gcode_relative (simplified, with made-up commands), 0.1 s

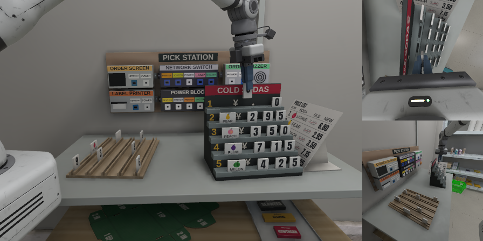R 557 -499 257, 7 -12 -99, -87 -49 0, 4. Camera -226 -404 337, 96 15 -24, 15 -99 -1

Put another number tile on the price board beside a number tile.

G91 G1 X9.3 Y-14.8 Z-6.5 A0.0 B-0.1 C-3.7 S0.0
